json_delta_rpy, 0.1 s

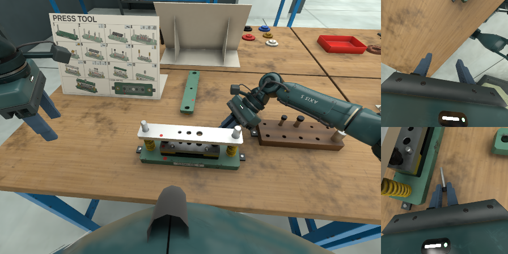R 490 -147 866, -15 65 -75, 97 23 0, 12. L 398 271 1042, 0 0 -100, -96 -28 0, 60. Base. Head -5 48. Camera 108 -7 1325, 67 -6 -74, -9 -100 0

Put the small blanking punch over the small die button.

{"right": {"position": {"x": 0.0, "y": 0.0, "z": 7.0}, "grip": 0.00}}
